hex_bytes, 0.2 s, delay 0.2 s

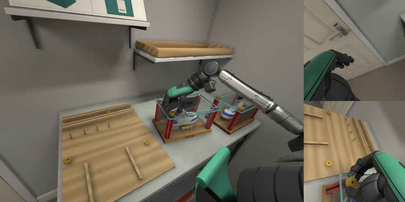R 117 312 433, 1 100 0, -98 1 20, 16, tips 16 31 124, 24 61 125, 6 62 125, -10 41 57, -22 41 52. L -468 118 7, 0 100 0, 66 0 -75, 96, tips 15 12 123, 21 -106 124, 4 -106 125, -13 -107 122, -28 -104 102. Base. Head -42 26. Camera 488, 5 52 85, 100 -9 0

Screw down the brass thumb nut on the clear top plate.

7FA8037FF801805CF5FD9800800800800800800800800800800800800800800800800800800800800800000800800800800800800800800800800800800800800800800800800800800
